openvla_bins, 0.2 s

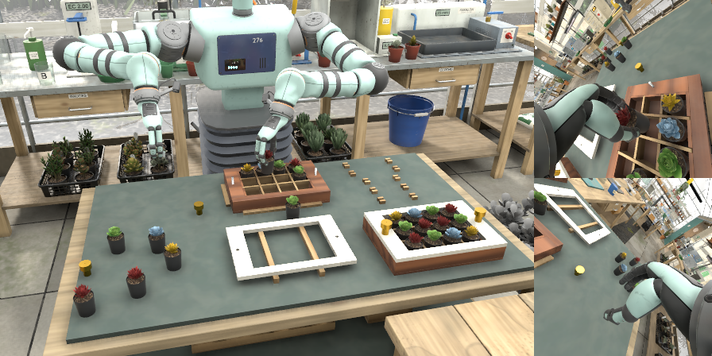R -273 -73 1203, 1 87 49, 20 48 -85, 51, tips 13 8 104, 18 71 105, 3 71 105. L 0 -53 1278, 1 87 49, 53 -42 73, 32, tips 13 -15 105, 18 -59 105, 3 -59 106. Base. Camera 699, 0 -87 -49

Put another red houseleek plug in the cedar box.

128 128 128 128 128 128 160 128 128 128 128 128 128 128 128 128 126 137 134 127 130 128 54 127 130 128 128 126 128 128 128 128 128 128 128
